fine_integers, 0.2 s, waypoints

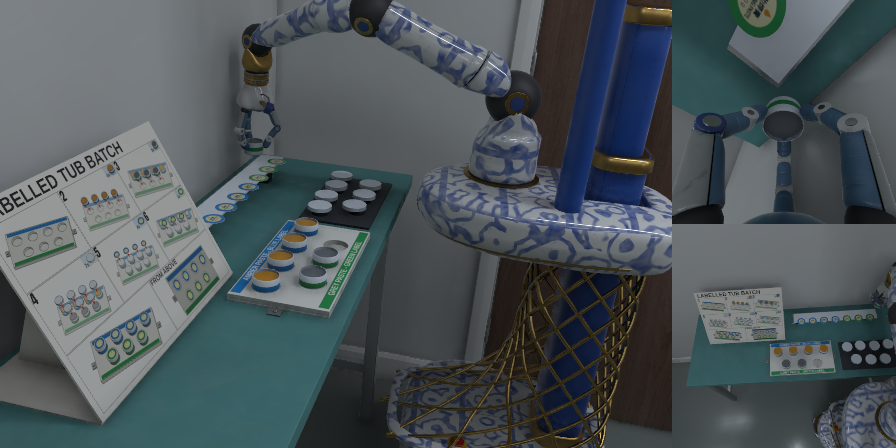R 656 -147 81, 5 -6 -100, 99 11 4, 42, tips 0 -30 146, 25 14 146, -25 15 146. Base. Camera 192 1422 578, 14 -91 -40, -98 -18 6
65580,-14721,8142,20442,22888,-152,4209,0,-2955,14608,2472,1414,14590,-2507,1480,14610,0,0,0

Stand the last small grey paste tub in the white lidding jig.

63617,-11850,10374,20442,22916,-166,2712,0,-1795,14207,1174,690,14069,-1138,587,14048,1,-6,1
